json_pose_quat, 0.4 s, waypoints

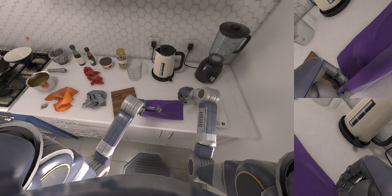R 495 -176 488, 0 -1 -100, 93 38 -1, 0, tips 16 46 122, 21 59 125, 4 58 124, -13 55 121, -28 57 109. L 376 67 493, -18 1 -98, -98 2 18, 0, tips 15 -44 123, 24 -54 124, 6 -54 124, -10 -43 56, -22 -42 51. Base. Head 6 57. Camera 102 6 1095, 54 5 -84, 10 -100 0
{"right": {"position": [0.495, -0.176, 0.488], "rotation": [0.000, -0.558, -0.830, 0.004], "gripper": 0.000, "thumb": [0.016, 0.046, 0.122], "index": [0.021, 0.059, 0.125], "middle": [0.004, 0.058, 0.124], "ring": [-0.013, 0.055, 0.121], "little": [-0.028, 0.057, 0.109]}, "left": {"position": [0.376, 0.067, 0.493], "rotation": [0.061, 0.697, -0.711, -0.066], "gripper": 0.000, "thumb": [0.015, -0.044, 0.123], "index": [0.024, -0.054, 0.124], "middle": [0.006, -0.054, 0.124], "ring": [-0.010, -0.043, 0.056], "little": [-0.022, -0.042, 0.051]}, "base": [0.000, 0.000, 0.000], "head": [0.098, 0.999]}

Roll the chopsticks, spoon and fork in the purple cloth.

{"right": {"thumb": [0.016, 0.054, 0.118], "index": [0.021, 0.051, 0.123], "middle": [0.004, 0.056, 0.124]}, "left": {"position": [0.396, 0.067, 0.495], "rotation": [0.082, 0.683, -0.720, -0.088], "thumb": [0.016, -0.056, 0.118], "index": [0.022, -0.049, 0.122], "middle": [0.006, -0.049, 0.122], "little": [-0.021, -0.041, 0.051]}}
